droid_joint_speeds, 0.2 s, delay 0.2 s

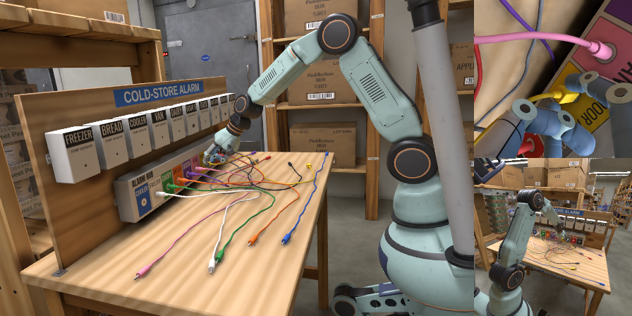R joints 9 11 105 28 16 -33, 601 -67 67, 61 1 -79, 79 1 61, 32, tips 0 27 98, 20 11 146, -19 11 146. Torso joints 81. Base. Camera 103 909 371, 37 -89 -26, -93 -36 -8

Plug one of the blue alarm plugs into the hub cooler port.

[0.09, -0.25, 0.11, 0.00, 0.17, -0.04, 0.77, 0.000, 0.000, 0.000, 0.000, 0.000, 0.000, 0.000, 0.000, 0.000, 0.000, 0.000, 0.000, 0.00]
